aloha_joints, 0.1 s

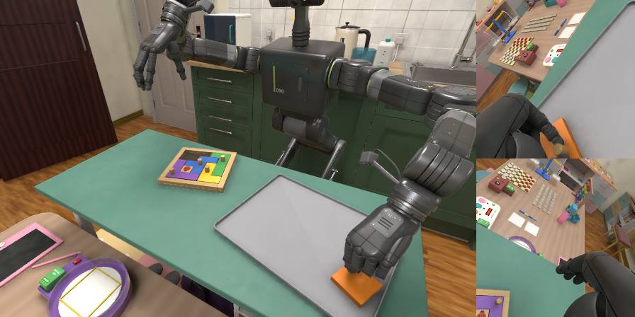R joints 115 24 -66 81 -113 99 -130, 603 -104 283, 0 0 -100, 100 0 0, 96, tips 15 -12 123, 21 106 124, 4 106 125, -13 107 122, -28 104 102. L joints 101 62 -93 66 104 -52 -21, 631 455 32, 0 0 -100, -94 34 0, 3, tips 15 -32 124, 16 -56 125, 7 -45 63, -10 -42 57, -21 -40 55. Torso joints 170. Camera 1000 467 460, -65 -54 -53, -63 77 0
[1.761, 1.086, -1.619, 1.152, 1.807, -0.915, -0.362, 0.03, 0.015, -0.032, 0.124, 0.016, -0.056, 0.125, 0.007, -0.045, 0.063, -0.010, -0.042, 0.057, -0.021, -0.040, 0.055, 2.001, 0.419, -1.158, 1.407, -1.973, 1.736, -2.264, 1.00, 0.015, -0.012, 0.123, 0.021, 0.106, 0.124, 0.004, 0.106, 0.125, -0.013, 0.107, 0.122, -0.028, 0.104, 0.102, 0.170]

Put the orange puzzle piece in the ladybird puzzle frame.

[1.778, 1.088, -1.615, 1.158, 1.799, -0.935, -0.351, 0.00, 0.016, -0.045, 0.120, 0.018, -0.044, 0.121, 0.007, -0.045, 0.063, -0.010, -0.042, 0.056, -0.020, -0.040, 0.055, 2.001, 0.419, -1.158, 1.407, -1.973, 1.736, -2.264, 1.00, 0.015, -0.012, 0.123, 0.021, 0.106, 0.124, 0.004, 0.106, 0.125, -0.013, 0.107, 0.122, -0.028, 0.104, 0.102, 0.170]
